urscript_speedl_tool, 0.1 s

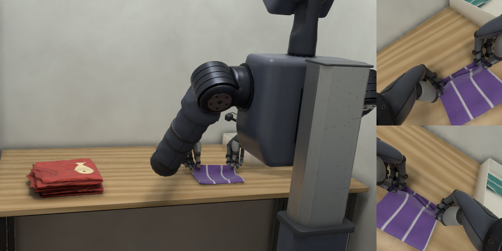R 213 571 1685, -10 93 -35, -35 30 89, 0, tips 15 43 125, 21 56 126, 4 55 125, -13 48 122, -27 50 109. L 80 571 1644, 28 93 -23, 24 -30 -92, 0, tips 15 -43 123, 21 -56 126, 4 -57 124, -12 -53 121, -28 -55 109. Base. Camera 610, 2 24 97, 100 -7 0

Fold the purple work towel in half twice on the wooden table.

speedl(in_tool([-0.016, 0.034, 0.027, 0.14, 0.08, 0.09]), a=5) # right
rq_move(255) # right
set_thumb([0.000, 0.000, 0.000]) # right
set_index([0.000, 0.000, 0.000]) # right
set_middle([0.000, 0.000, 0.000]) # right
set_ring([0.000, -0.015, -0.001]) # right
set_little([0.000, 0.000, 0.000]) # right
speedl(in_tool([-0.008, -0.030, 0.027, -0.14, -0.01, -0.11]), a=5) # left
rq_move(255) # left
set_thumb([0.000, 0.000, 0.000]) # left
set_index([0.000, 0.000, 0.000]) # left
set_middle([0.000, 0.000, 0.000]) # left
set_ring([0.000, 0.000, 0.000]) # left
set_little([0.000, 0.000, 0.000]) # left
set_base([0.000, 0.000, 0.00])
